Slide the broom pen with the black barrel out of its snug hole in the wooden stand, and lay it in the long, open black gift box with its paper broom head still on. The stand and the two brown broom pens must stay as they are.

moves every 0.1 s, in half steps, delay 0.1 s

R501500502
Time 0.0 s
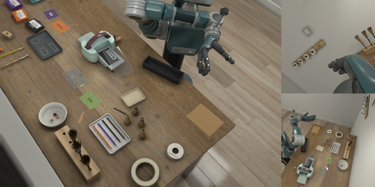C557 R586689407542515410410493457096t515488623i521606624m504606625r487607622l472604602e510680474

R486506498502504501500t500506501i500494501m500494500r500494500l500496502
R461514491504512499500t500511501i500489501m500488500r500488500l500491504
R436522482505518497500t500511501i500488501m500488500r500488500
R421526478507522498500t500512500i500488500m500488500r500488500
R415530478507524498500t500512500i500489500m500488500r500488500l501495503
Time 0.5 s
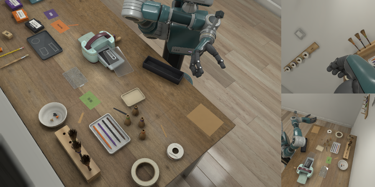C557 R577692404534517408407496464080t515499624i521594626m504595625r488595622l472596606e507681474

R413530478509526498500t500512500i500489500m500488500r500488500l501491503
R413530476507526498500t500513500i500489500m500488500r500488500l501486503
R413530476509524498500t500511500i500489500m500488500r500488500l500484501
R413532476507524498500t500510500i500488500m500488500r500488500l500488500e463518504
R413532476507524498500t500509500i500488500m500488500r500488500l500490500
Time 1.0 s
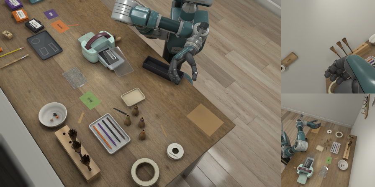C557 R551701397513524404401500487040t515518624i521574626m504574625r488574622l473577609e495687474

R414532474507524498500t500509500i500494500m500495500r500495500l500495500e472516505
R414530472509524498500t500503500i500495500m500495500r500496500l500495500e479504515
R414530472509526498500t500503500i500498500m500498500l500496500e484502512
R416530473507526498500t500502499i500497499e482512503
R417534471509526498500t501509498i500495499m500497499l500498500
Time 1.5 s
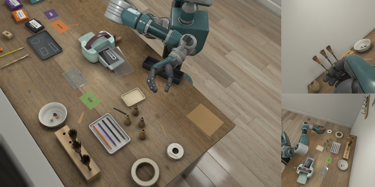C557 R528709391493530405400502508025t515526624i521565625m504566625r488566622l473569609e490689476

R415534468509526498500t500501500i500499500m500499500
R415532468509526498500t500505499i500498499m500498499
R418534467507526498500t499497501i500503500m500501500
R420534465507526498500
R421536463509528498500
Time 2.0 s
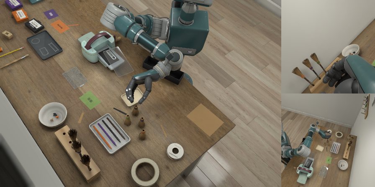C557 R506718382473537411405503530021t515529624i521565625m504565625r488566622l472568609e486696473

R422536460509528498500
R423536458509530498500
R427536457509530498500
R433536457509528498500
R443532457507526498500
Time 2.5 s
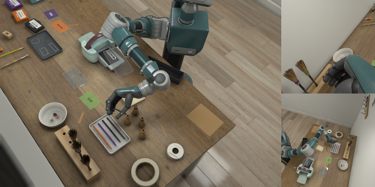C557 R488727373455544423414502551022t515528624i521565625m504565625r488566622l472568609e487701466

R453530460507524498500
R464524465507522498500
R471522469504520499500
R483512481502514499500
R494506492
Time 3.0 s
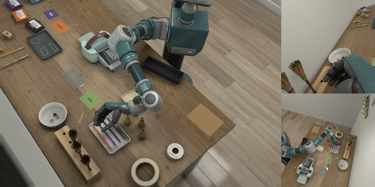C557 R476735364442550436426500567022t515528624i521565625m504565625r488566622l472568609e495708455

hold
hold
R501498502
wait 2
R503496503
hold
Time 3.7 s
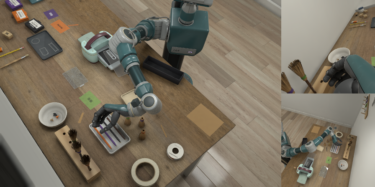C557 R475735363441550436427500568022t515528624i521565625m504565625r488566622l472568609e496709453

hold
hold
R487514478492500506500t500503500i500498500m500497500r500496500l500496500
R474528453482502512500t500504500i500497500m500496500
R467538441475502516500i500496500
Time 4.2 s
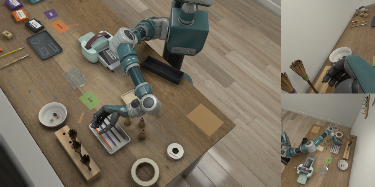C557 R473738359439545434427501568019t515530624i521564625m504563625r488563622l472565609e498712451

R469532446472502517500t500503499i500499500m500501500
R468526452477502514500t501504499i500499500m500500499
R468522452485502510500t501500500i500501500m500500501
R471518457t500502500i500499500m500499500e530564467
R473516463m500499500
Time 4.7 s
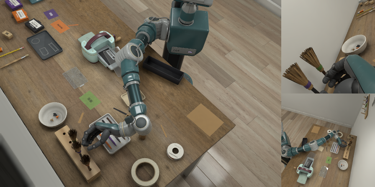C557 R464744347434528430428505569014t516533624i521562625m504562625r488562622l472564609e503722444

R475512472
R481506480t500499500i500501500
R492502492t500497501i500500501m500500501
R498500499
Ri500499500
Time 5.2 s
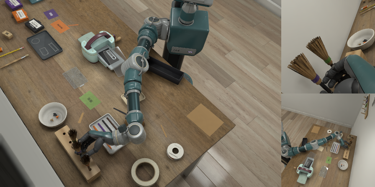C557 R459747341434528430428505569015t515532624i521562626m504561626r488562622l472564609e510733438

Rt500502500i500496500m500497500r500497500l500497500
Rt500506500i500493500m500494500r500495500l500495500
Ri500494500r500495500l500495500
Rt500505500i500493500m500494500r500494500l500495500
Rt500502499m500499499r500494500l500494500
Rt500505498i500497498m500498498r500493500l500493500
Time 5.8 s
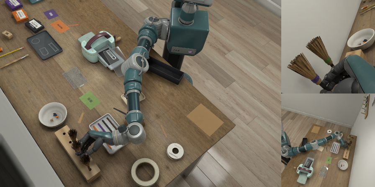C557 R459747341434528430428505569005t515536625i521555626m504556626r488557622l472559609e510733438

Rm500499499
Rt500507498i500497498m500497499r500495500l501495500
Rr500498499
hold
Rm500498500r501497499
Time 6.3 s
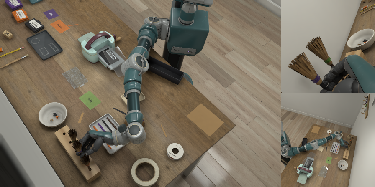C557 R459747341434528430428504569003t515536624i521553625m504555625r487551622l473550610e510733438

Rr501498499
hold
hold
R503498505
hold
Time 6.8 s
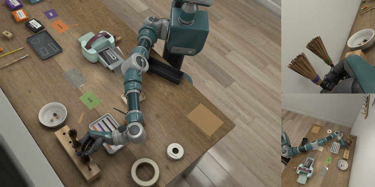C557 R459747341434528430428504569003t515536624i521553625m504555626r488551622l473550609e510733438

hold
R503498503
hold
hold
R501490502498500499500
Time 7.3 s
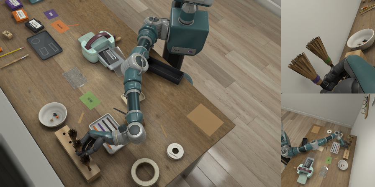C557 R459747341434528430428505569003t515536624i521553625m504555626r488551622l473550609e509732438

R501480504
R501470504
R501466504
R501460502
R501458504
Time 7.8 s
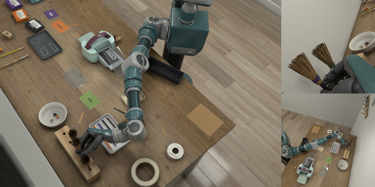C557 R459740341434528430428505569003t515536624i521553625m504555626r488551622l473550609e511730438

R503458505498500501500
R503460505
R509462513
R517466521
R526474532
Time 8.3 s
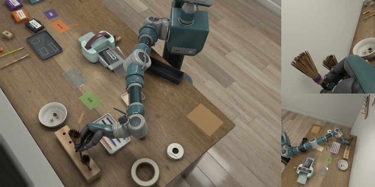C557 R460732342434527430428505569003t515537624i521553625m504555626r488549621l473550609e512727439

R530482535
R522490527
hold
R503500503501500498500
hold
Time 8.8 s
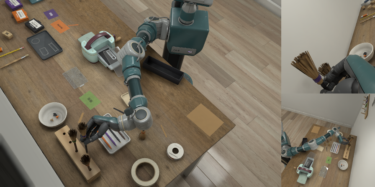C557 R464729347434527430428505569003t515537624i521553625m504555626r488549621l473550609e505719444

hold
R522484527t501506499m500497499
R542472551502500501500
R556462574512494503500
R559468579524486505500
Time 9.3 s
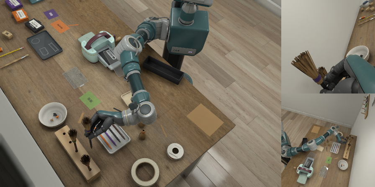C557 R471724355435529429427504568003t516537625i521554625m504555626r488549621l473550609e499712450

R559472579532482505500
R558478576536482506500
R554482573536482506500
R551486570536482506500
R550488568536482506500
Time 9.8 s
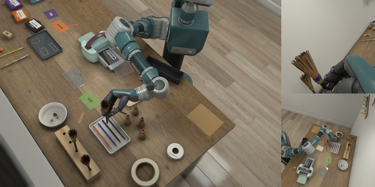C557 R484720372444544430418485555003t516537625i521554625m504555626r488549621l473550609e492702461

R548490567536480506500
R546490565534480505500
R544492564534482503500e495466542
R547494563534482505500e507460543
R547496563534482505500e505464541
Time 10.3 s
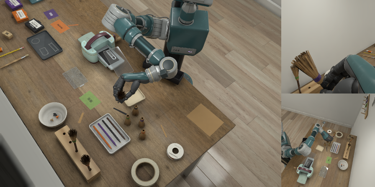C557 R497718390454563438411466531003t516537625i521554625m504555626r488549621l473550609e489692474

R545498560534482505500e502470538
R542498559534482505500e508466540
R542500559534480505500e510468540
R544500560534480505500
R544502558534482505500
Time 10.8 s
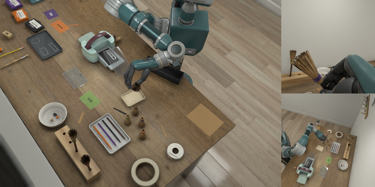C557 R508719405460578451410456504003t516537625i521554625m504555626r488549621l473550609e491684483

R542504557534482505500
R543506555536482506500
R542506557534480505500
R543508555534480505500
R540508557534482505500e507488519
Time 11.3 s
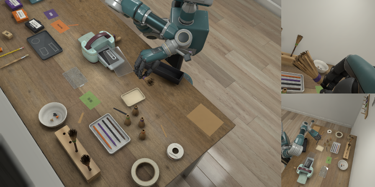C557 R517721418463587467413455479003t516537625i521554625m504555626r488549621l473550609e491682487

R541510555534482505500t499506498i499498500e514484518
R543512555534482505500e514484518
R543514555534480505500e513486514
R541516555534480505500e515488513
R541516555534480505500e514488508
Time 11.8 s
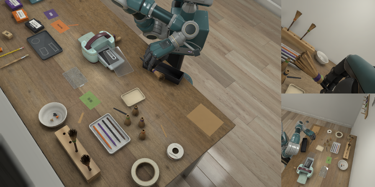C557 R527724432462592488421461453003t515537625i521554626m504555626r488549621l473550609e495678491

R541518555534482505500e517490505
R541522553534482505500e519490499
R541524553534482505500e519492497
R541526553534482503500e519494493
R541530555534482503500
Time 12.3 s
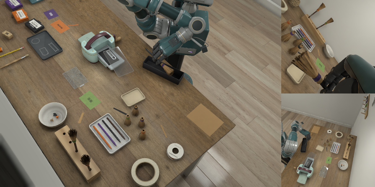C557 R537729446458590508432474431003t515537625i521554626m504555626r488549621l473550609e500675492

R541532553534482505500
R540536551532482505500
R537538546530484504500
R532538542526484503500e526498480
R528538535522488504500e528498483
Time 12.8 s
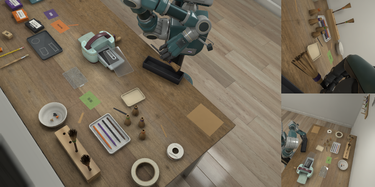C557 R546738459452584525444493417003t515537625i521554626m504555626r488549621l473550609e506674488

R523534529518490503500e523498484
R514522516
R506508508
hold
R502498501500500500500
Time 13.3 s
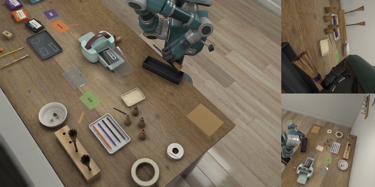C557 R549744464449580531450501414003t515537625i521554626m504555626r488549621l473550609e511674484

R502498501
R498510501501498498500
R491532502501494496500
R487548501499492496500
R487550501499492496500
R496546501e500508485
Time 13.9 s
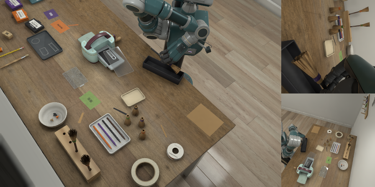C557 R547750463450582529453502412003t515537625i521554626m504555626r488549621l473550609e509676482

R501540498e511506484
R505536497e517504482
R507530496
R509522496
R511516497
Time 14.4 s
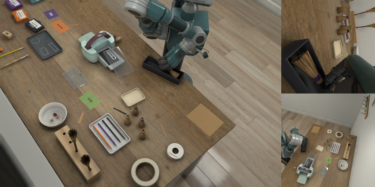C557 R548760462450582528454503411003t515537625i521554626m504555626r488549621l473550609e512678477

R509508496
hold
R504500501
hold
Rt498506498i500496498
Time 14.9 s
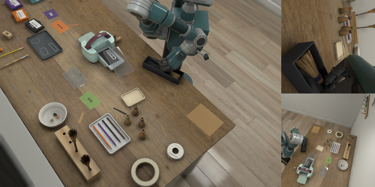C557 R549761462450582528454503411003t515537625i521554626m504555626r488549621l473550609e513678475

hold
hold
R500500500
hold
Ri500498500
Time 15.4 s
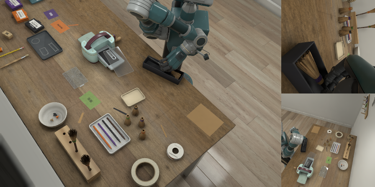C557 R549761462450582528454503411002t514537625i521553625m504555626r488549621l473550609e513678475

hold
hold
Rt500503499i500498499m500499499
Rt500499500i500500499m500499500
Ri500501500m500501500r500501500l500501500
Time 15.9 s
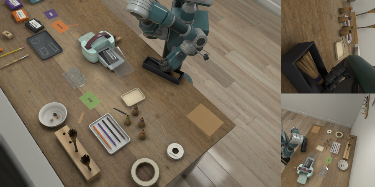C557 R549761462450582528454503411003t514536625i521554626m503555626r488549621l473550609e513678475

Rt500499500i500502500m500502500r500502500l500502500
Rt500498500i500503500m500503500r500503500l500503500
Rt500497500i500503500m500503500r500504500l500504500
Rt500497500i500505500m500505500r500508500l500507500
Rt500499500m500503499r500508500l500511500
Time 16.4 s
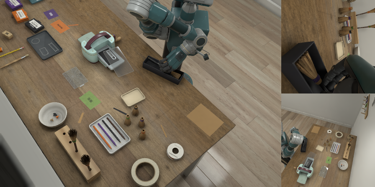C557 R549761462450582528454503411010t514533625i521557626m503559626r488553621l473553609e513678475

Rr500507500l499508500
Rt501500500l500505500
R502492501
R502480501m501500500
R502460501t500496500i500505500m501504500r500505500l500505500
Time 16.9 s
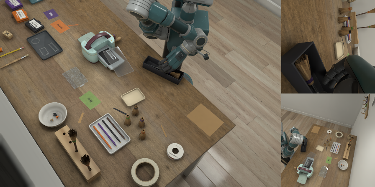C557 R549760461450582528454503411013t515533625i521561626m503561625r488561621l473563609e513678475

R504440501t500493500i500507500m500507500r500507500l500507500e479488531
R508422500t500496500i500504500m500504500r500504500l500504500e479486538
R513408497t500493500i500507500m500507500r500507501l500507500e483486537
R516408494t500492500i500508500m500507500r500508500l500508500e489488530
R519414491i500507500m500507500e500490523
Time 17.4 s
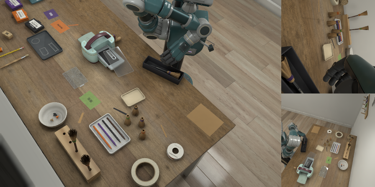C557 R550741461450582528454503411031t515524625i521570626m504570625r488571622l473573610e508675484

R521432491e510490517
R521450491e514488516
R516470494e513490514
R509486498
hold
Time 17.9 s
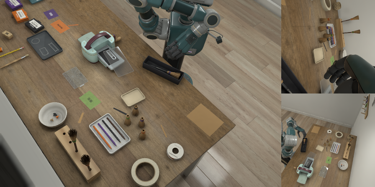C557 R554729459450582528454503411039t515520625i521574626m504574625r488574621l473576609e511673488

hold
hold
hold
hold
hold
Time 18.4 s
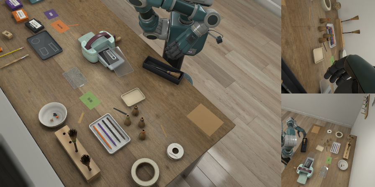C557 R554729459450582528454503411039t515520625i521574626m504574625r488575621l473576609e511673488

hold
hold
hold
hold
hold
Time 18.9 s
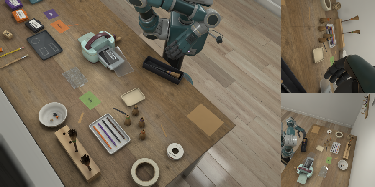C557 R554729459450582528454503411039t515520625i521574626m504574625r488575621l473576609e511673488

done
